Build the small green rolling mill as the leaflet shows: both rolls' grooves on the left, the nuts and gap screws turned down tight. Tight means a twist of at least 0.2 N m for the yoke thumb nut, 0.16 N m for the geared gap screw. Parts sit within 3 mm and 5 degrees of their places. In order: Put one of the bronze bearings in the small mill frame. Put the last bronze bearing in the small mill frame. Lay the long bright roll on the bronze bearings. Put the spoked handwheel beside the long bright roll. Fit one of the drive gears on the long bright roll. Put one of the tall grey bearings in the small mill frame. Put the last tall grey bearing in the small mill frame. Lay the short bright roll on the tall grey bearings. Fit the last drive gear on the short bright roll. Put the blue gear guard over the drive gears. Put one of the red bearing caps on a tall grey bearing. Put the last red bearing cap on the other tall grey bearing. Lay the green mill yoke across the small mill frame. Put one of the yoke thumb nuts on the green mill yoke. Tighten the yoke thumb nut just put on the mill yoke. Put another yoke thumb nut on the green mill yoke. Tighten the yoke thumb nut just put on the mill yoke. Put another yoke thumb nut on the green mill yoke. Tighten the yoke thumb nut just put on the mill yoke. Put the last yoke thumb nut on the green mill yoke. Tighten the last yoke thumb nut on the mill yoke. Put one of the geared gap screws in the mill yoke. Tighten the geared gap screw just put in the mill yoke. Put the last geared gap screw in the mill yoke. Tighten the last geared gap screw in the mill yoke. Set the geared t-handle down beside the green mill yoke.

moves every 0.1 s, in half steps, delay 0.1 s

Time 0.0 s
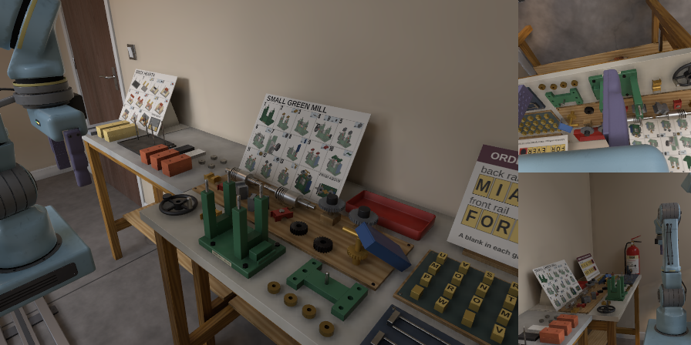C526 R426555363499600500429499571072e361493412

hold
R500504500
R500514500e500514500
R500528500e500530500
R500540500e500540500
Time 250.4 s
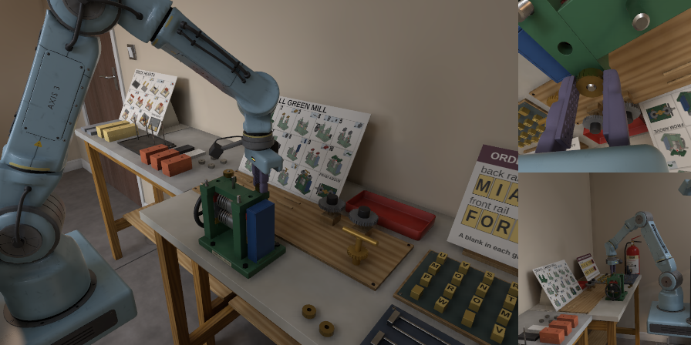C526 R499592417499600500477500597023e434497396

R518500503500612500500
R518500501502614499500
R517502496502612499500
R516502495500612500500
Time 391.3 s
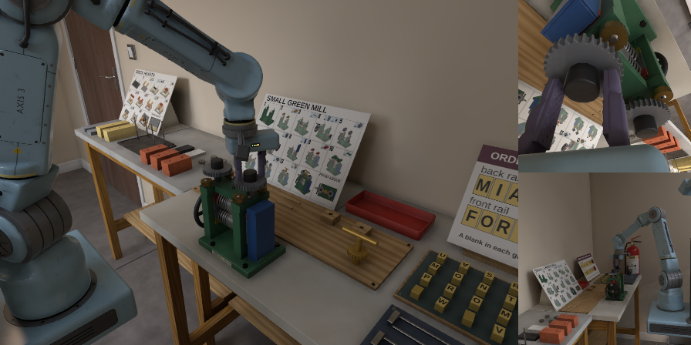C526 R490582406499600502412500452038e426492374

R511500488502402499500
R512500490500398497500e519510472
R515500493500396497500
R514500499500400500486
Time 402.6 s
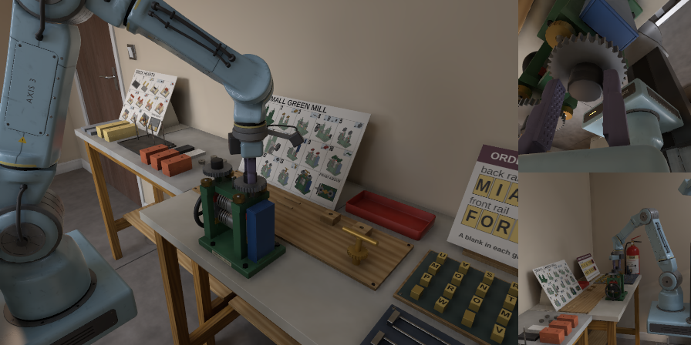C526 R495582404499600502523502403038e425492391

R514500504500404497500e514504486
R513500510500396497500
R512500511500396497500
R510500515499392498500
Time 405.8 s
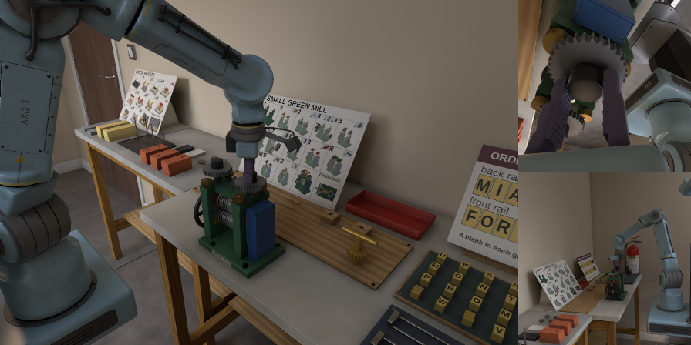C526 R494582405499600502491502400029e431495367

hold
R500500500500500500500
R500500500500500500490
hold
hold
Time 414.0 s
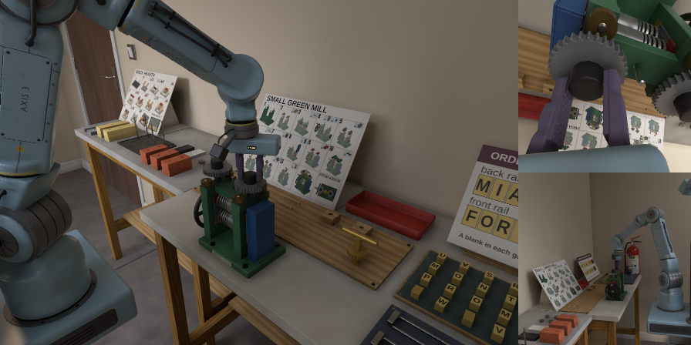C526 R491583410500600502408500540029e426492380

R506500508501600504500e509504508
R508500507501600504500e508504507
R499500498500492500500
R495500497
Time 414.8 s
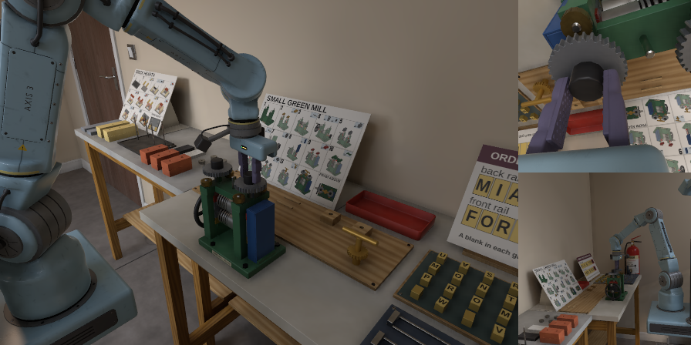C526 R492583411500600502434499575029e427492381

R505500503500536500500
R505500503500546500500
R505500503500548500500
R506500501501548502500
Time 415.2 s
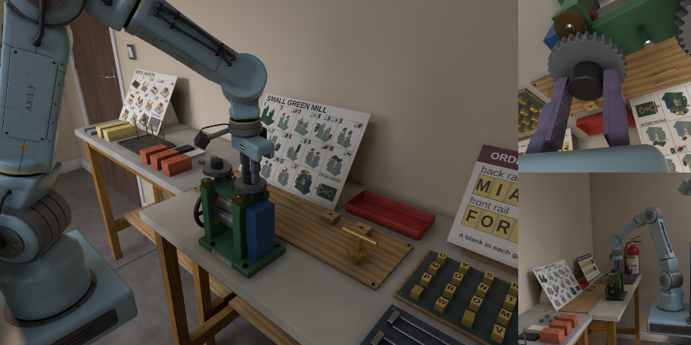C526 R493583412500600501455499589029e427492382

R506500501501544502500
R503500500500526500500
hold
R500500500500504500500
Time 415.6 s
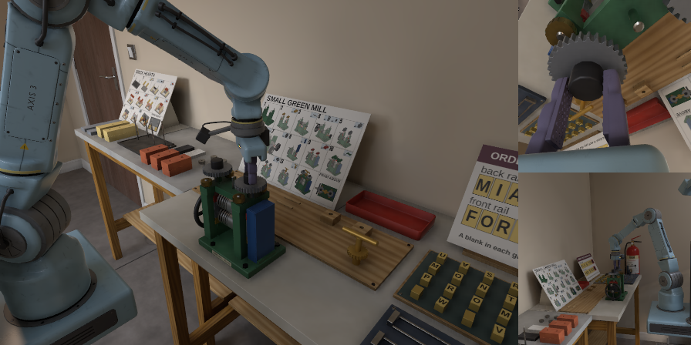C526 R494583412501600501478499598029e427492383

hold
hold
R500500500500502500510
R500500500500502500508
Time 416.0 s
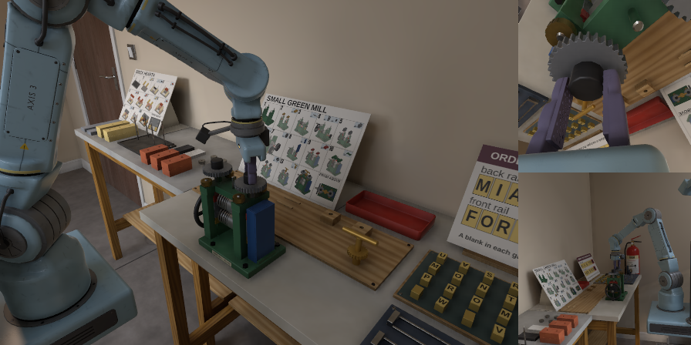C526 R494583412501600501479499598030e427492383

hold
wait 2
R500500503
R499494506
R498468504
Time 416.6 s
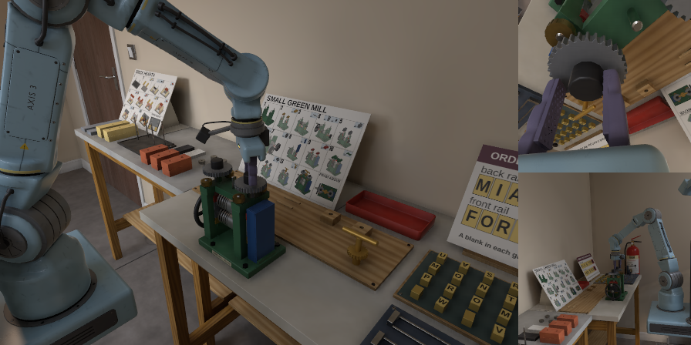C526 R494583412501600501480499598037e427492383

R507446499500504500500
R548460490501522502500
R593488482500542503500
R616502479500552503500
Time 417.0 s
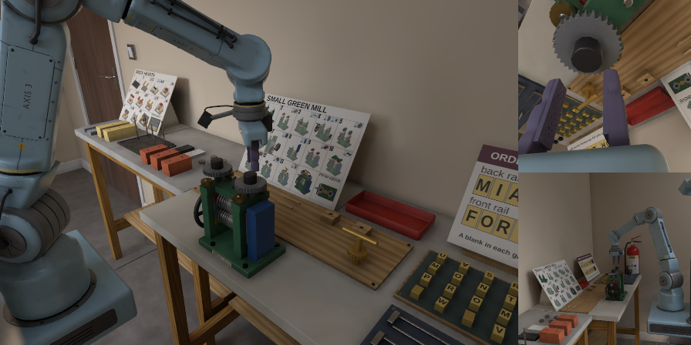C526 R501574411500600501491499600037e432494383

R616502479501554502488
R612506480500554500500
R611516478498554501500
R600536481498556501500
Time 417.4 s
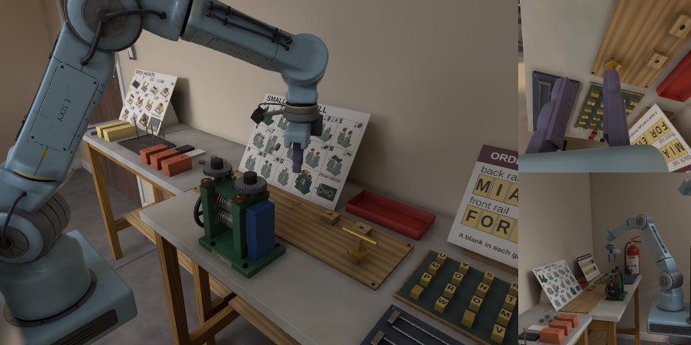C526 R526575406499600501532500595025e452506386

R592560483500558500500
R577582487499558498500
R567594490499556498500
R562598491499554498500
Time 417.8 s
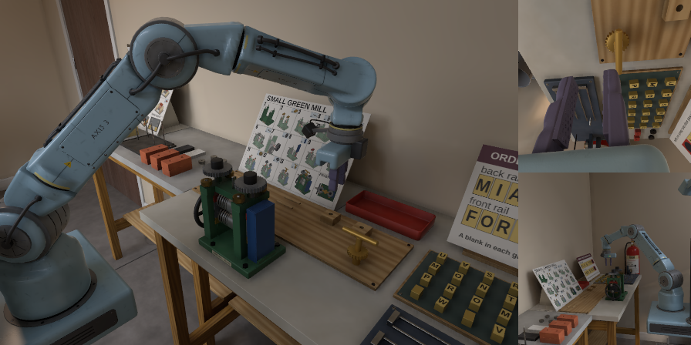C526 R545590403499600499569501572025e468522390

R558594489499550498500
R533558494500532500500
R509520498
hold
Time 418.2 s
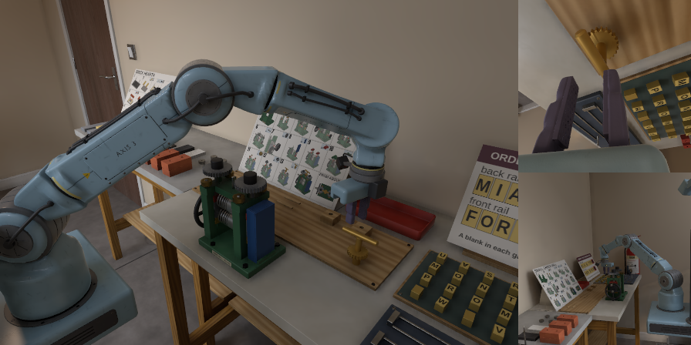C526 R554605401499600499587502549025e476533391

hold
R498500501500484500500e500496490
R495500504499470498500
R495500504499464498500
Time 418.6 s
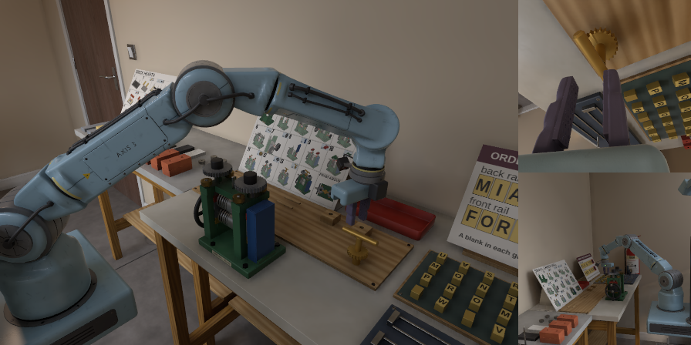C526 R554605402499600499583501556025e476532390

R495500504500466500500
R497500500500480500500
hold
hold
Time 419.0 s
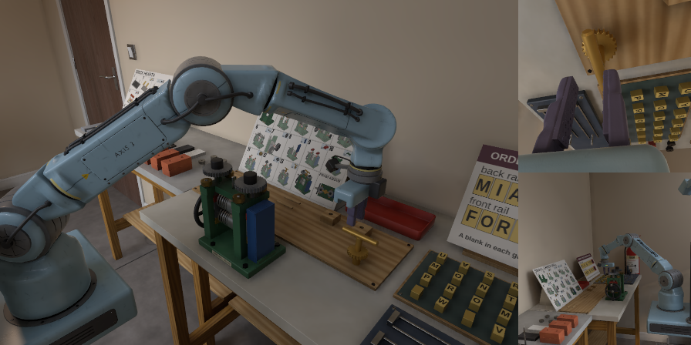C526 R553605402500600499571501570025e476531389

hold
R508520494
R514540489
R513546487
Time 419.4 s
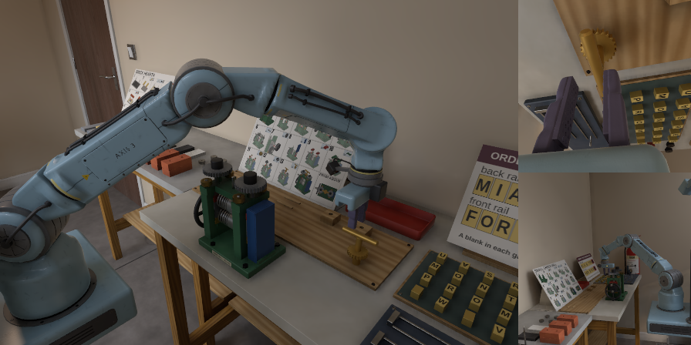C526 R555610401500600499571501570025e478534389

R507538489
R501534492
R498528494
R497516497
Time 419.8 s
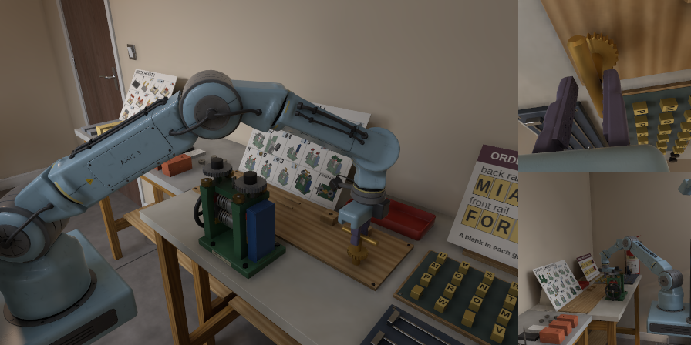C526 R555617399499600499571501570025e480537388

hold
hold
R500500500498500501475
hold
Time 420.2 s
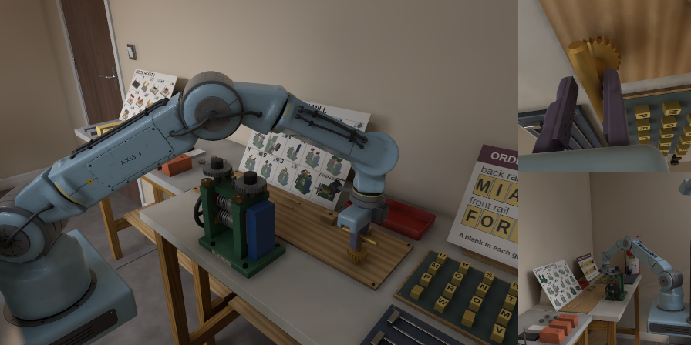C526 R555618399499600498571502570025e480537388

R500500500
hold
hold
hold
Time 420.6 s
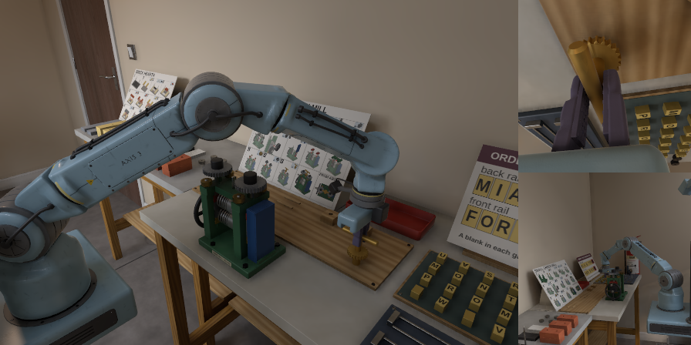C526 R555618399499600498571502570013e480537388

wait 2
R500478500
R500456500
R498444501
R496440501
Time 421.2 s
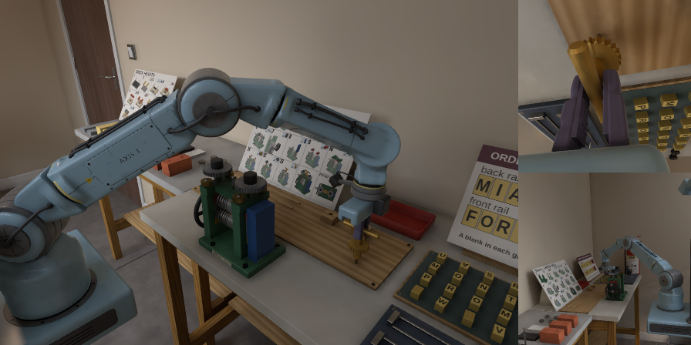C526 R555611399499600498571502570013e478534389

R479422506
R463402512
R453392515
R453394515e448440496
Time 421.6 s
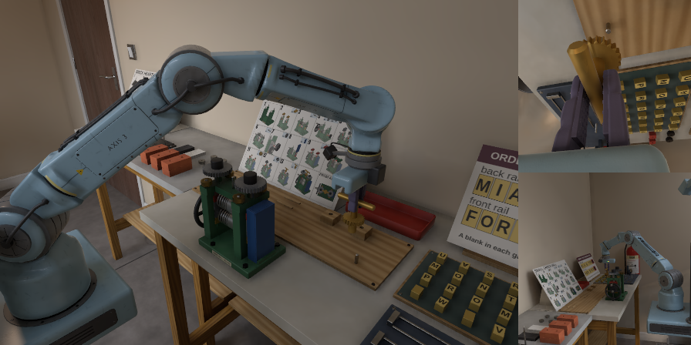C526 R548591401500600498571502570013e469522389

R454396513501500502500
R452394513
R443398518
R432410521
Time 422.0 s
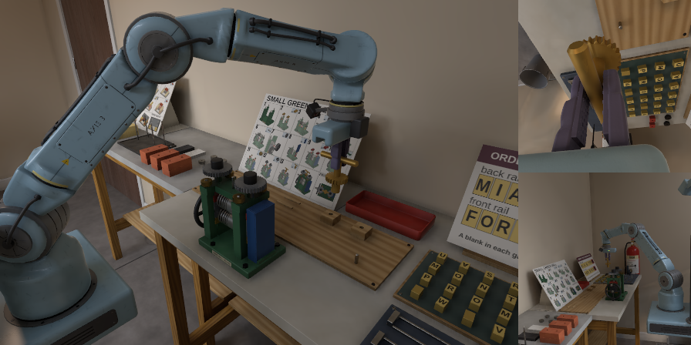C526 R537568404499600499571502570013e457511389

R414434528
R400460532500498500500
R391484534
R390504532
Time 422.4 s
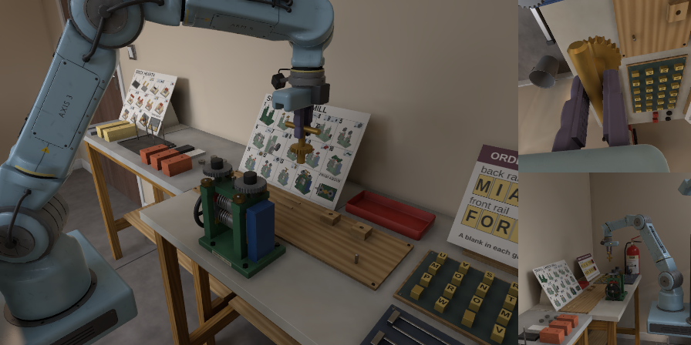C526 R517559411500600499571501571013e438498389

R393520532
R394530531
R397542529
R405546525
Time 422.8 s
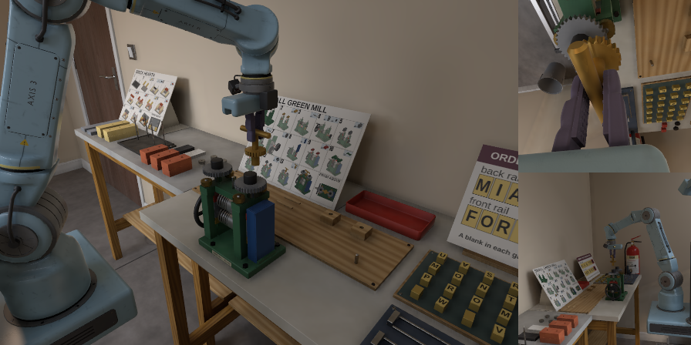C526 R496564417500600499570501571013e424492389

R442528513
R483506504
R502498499501500502500
hold
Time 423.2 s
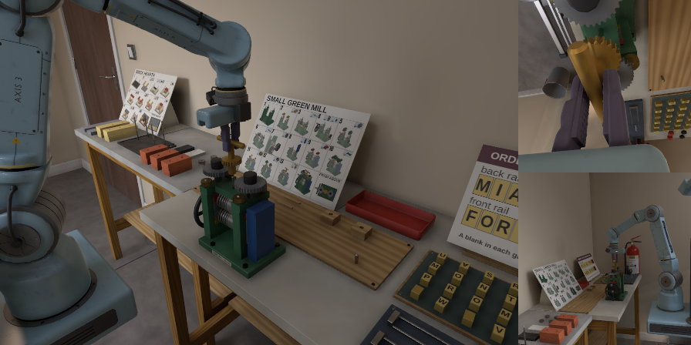C526 R486569419499600499571501571013e416489388

R500498500
hold
R502504499
R502508499499498498500
R503508500
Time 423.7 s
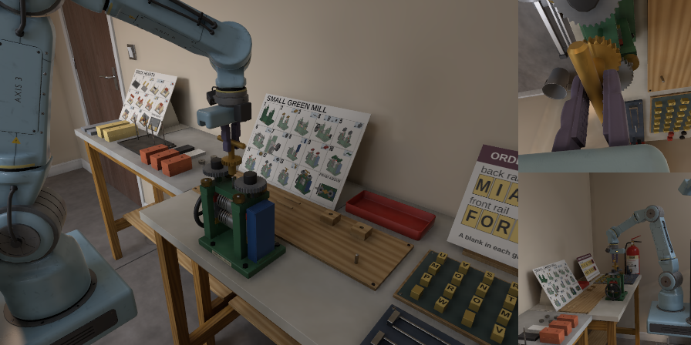C526 R486570419499600499570501571013e416489388

R500508500
R502510499
R502510499
R500508500
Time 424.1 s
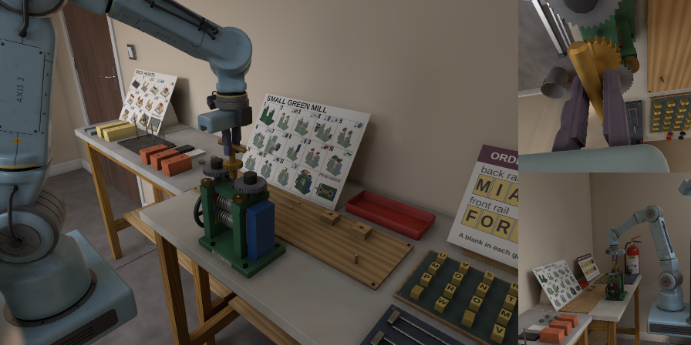C526 R486572419500600499570501572013e417490388

R500508500
R500510500
R500510500
R500508500
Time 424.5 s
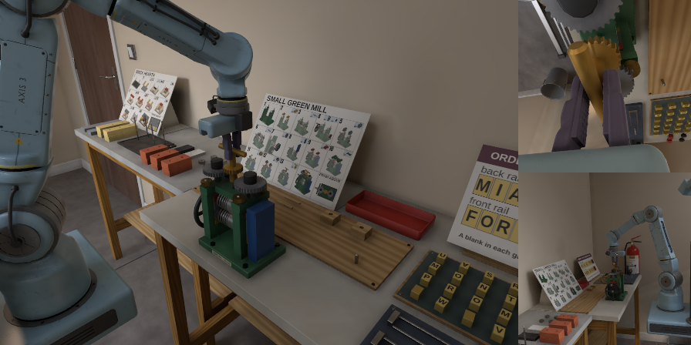C526 R486575419500600499570501571013e418490389

R500508500
R500510500
R500510500
R500508500
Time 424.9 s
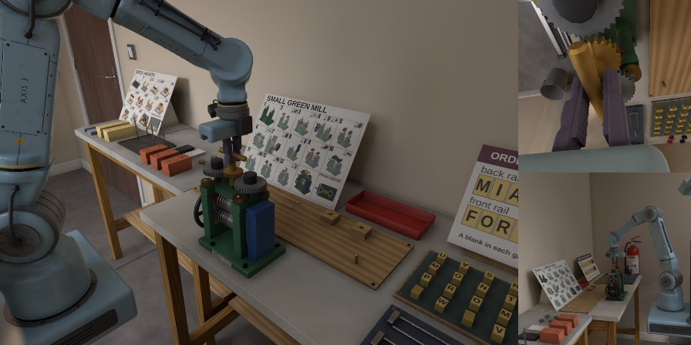C526 R486577419500600499570501571013e419490389

R500508500
R500510500
R500508500
R500498500
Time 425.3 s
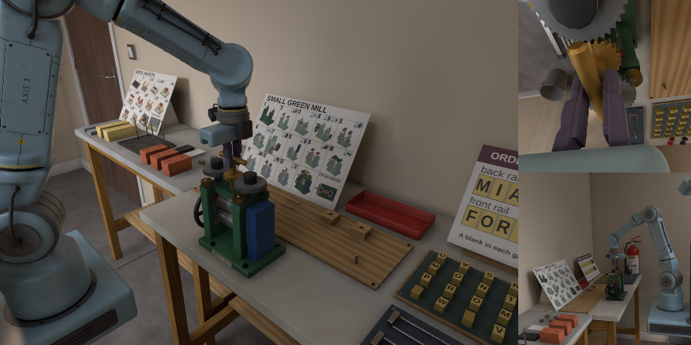C526 R486579419500600499570501572013e420490389

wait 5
R500500500500500500510
R500500500500500500508
hold
hold
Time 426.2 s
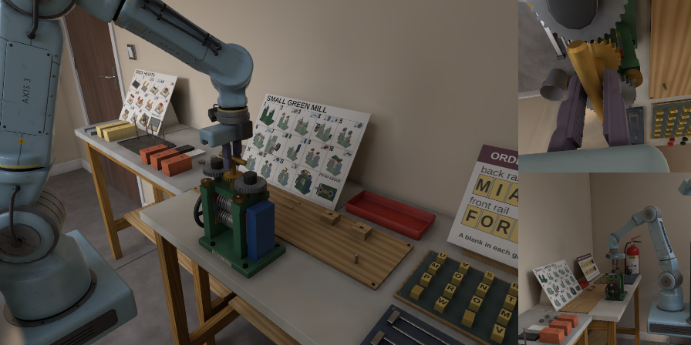C526 R486579419500600499570501571021e420491389

hold
R501500502
R504498502
R504472502
R500436503
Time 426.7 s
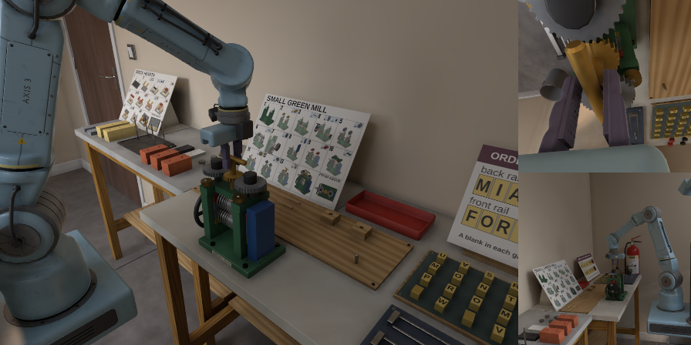C526 R487578420500600499570501571021e419490389

R466432496502490506500
R425452486504480512500
R401464482507474515500
R394466483510472515540
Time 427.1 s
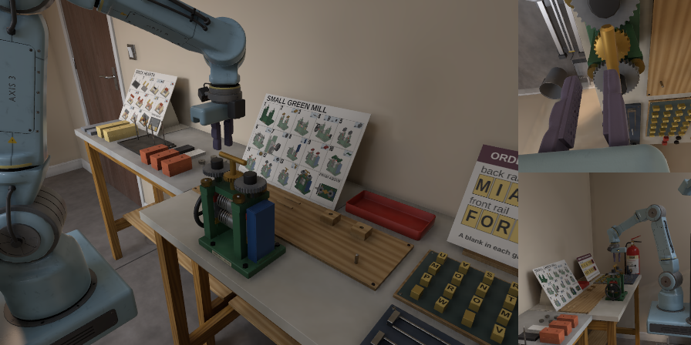C526 R476566418494600501563503578021e406487384

R393468481510470515540
R393468481510470515540
R395466481510472515540
R395466481513472516500
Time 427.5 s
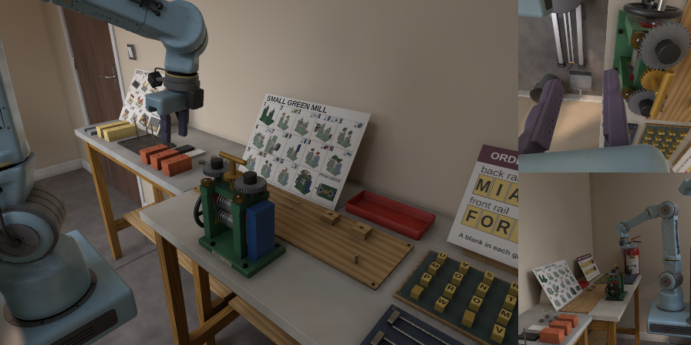C526 R453558414483598506544502590053e387486378

R425478486509480511500
R468492495
R496500501500498503500
hold
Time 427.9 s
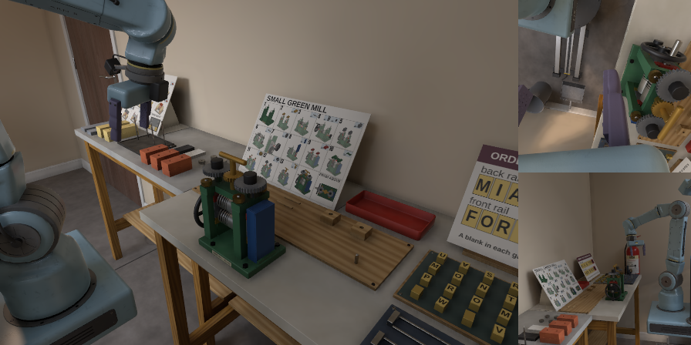C526 R441554412476597509534500594072e379487375

hold
hold
hold
hold
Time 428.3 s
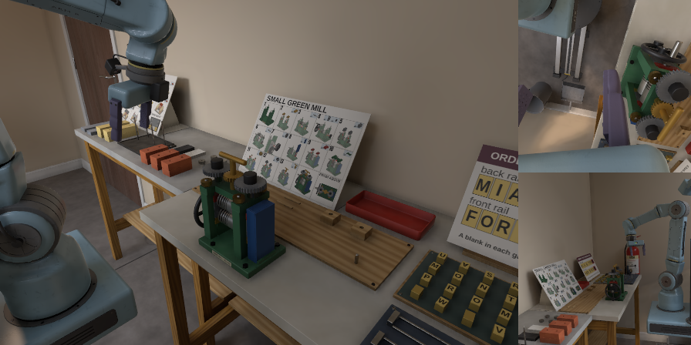C526 R441554412476597508533500594072e380487375

hold
hold
hold
hold
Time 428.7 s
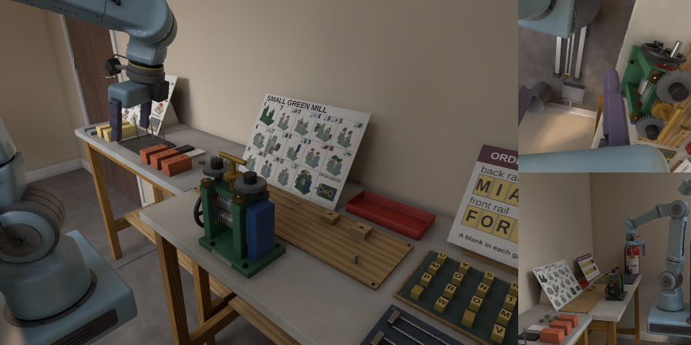C526 R441554412476597508533500594072e380487375

hold
hold
hold
hold
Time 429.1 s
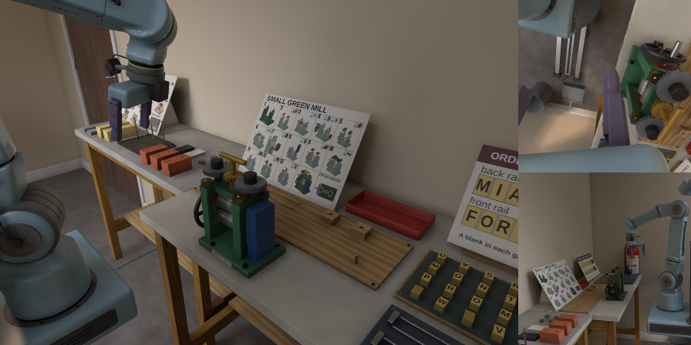C526 R441554412476597508533500594072e380487375

done
